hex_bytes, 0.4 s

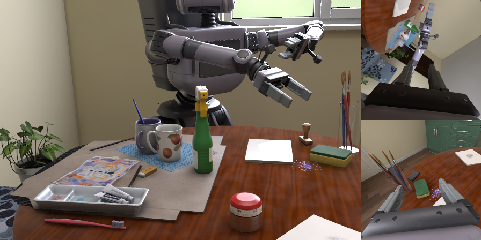R 318 258 1087, 62 43 -66, -73 1 -68, 89. L 383 167 1477, -64 4 -77, 32 -90 -30, 40. Camera 425, -1 28 96, 100 3 0

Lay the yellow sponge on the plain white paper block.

8837A28D18748427C70C680080080080080080092D
